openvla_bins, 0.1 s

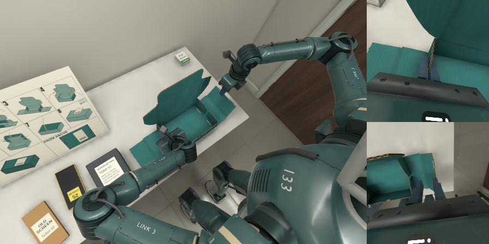R 179 -133 751, -14 37 92, 77 -54 33, 25. L -94 52 759, -52 -23 82, 78 -53 34, 2. Base. Camera 750, 13 -40 -91

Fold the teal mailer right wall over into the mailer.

141 122 138 130 119 132 58 128 128 128 128 128 128 0 128 128 128
